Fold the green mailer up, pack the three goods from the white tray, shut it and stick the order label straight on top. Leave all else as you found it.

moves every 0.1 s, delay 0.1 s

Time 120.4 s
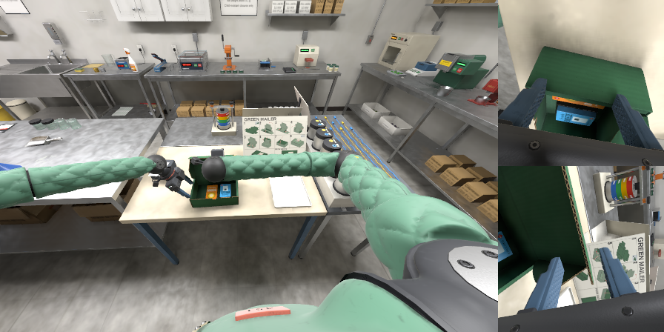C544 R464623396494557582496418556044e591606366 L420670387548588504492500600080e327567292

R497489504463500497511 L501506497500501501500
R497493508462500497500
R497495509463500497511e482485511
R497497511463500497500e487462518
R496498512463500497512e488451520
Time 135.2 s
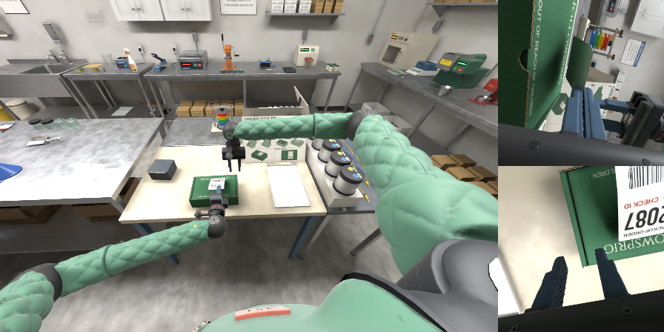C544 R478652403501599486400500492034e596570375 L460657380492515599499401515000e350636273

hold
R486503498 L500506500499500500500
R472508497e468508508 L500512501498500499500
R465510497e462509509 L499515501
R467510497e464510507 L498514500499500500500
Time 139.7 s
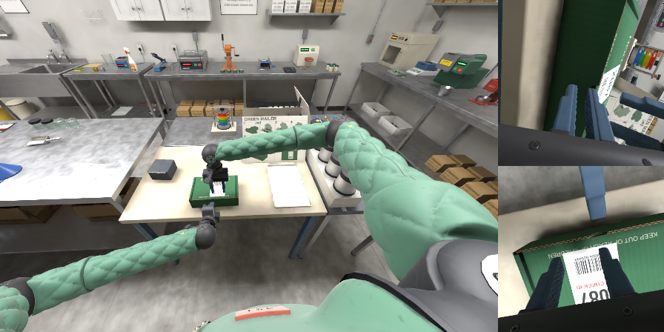C544 R460660377501599487400500493052e581578378 L451671364493545589496411545023e343633264

R545469503 L464471495500500500532
R548474504500500500519 L463471497500500500536
R549477504e543484487 L462471498
R549476503499500500518 L462471498500500500523
R548476503 L463471496
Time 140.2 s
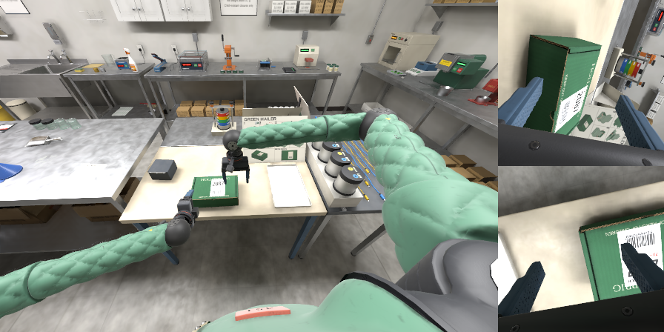C544 R484645379501599487400500493102e605568373 L430656362493545589496411545098e326618254

R546478502 L464473496e477467481
R529485501 L478482498
hold
hold
L500500500
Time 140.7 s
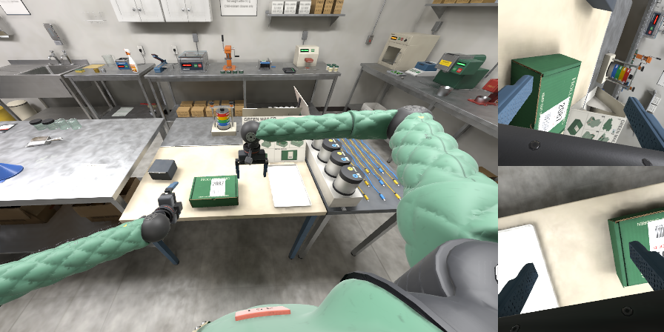C544 R499638381500599486400499493110e622563366 L418647362493545589496411545110e317605246

R500499499
hold
L502498497
R501498498
R501498498
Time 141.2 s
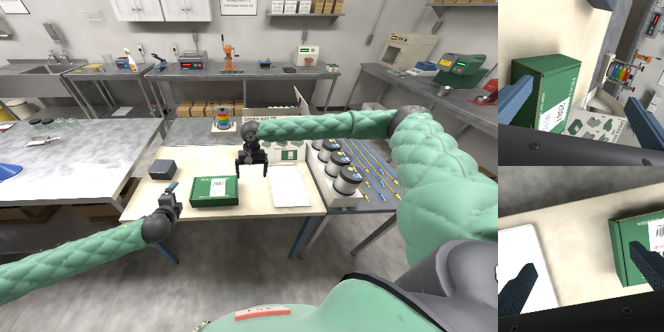C544 R499638380501599486400500493110e622562365 L419647361493545589496411545110e317605245

hold
hold
hold
hold
hold
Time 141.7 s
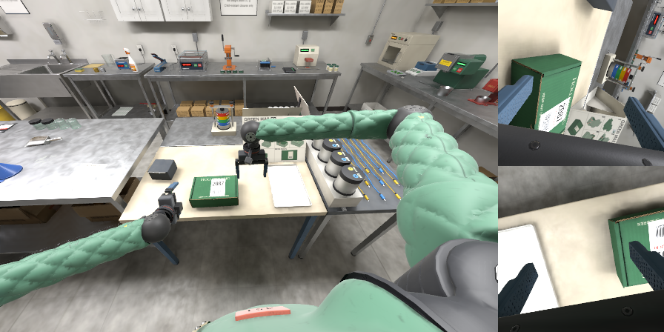C544 R500637380501599486400500493110e622562365 L419647361493545589496411545110e317605245

hold
hold
hold
hold
hold
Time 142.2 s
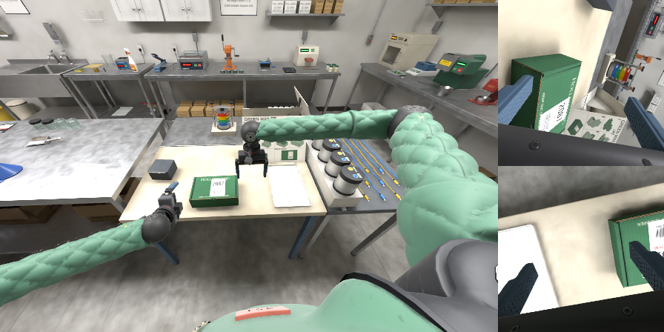C544 R499637380501599486400500493110e622562365 L419647361493545589496411545110e317605246

done
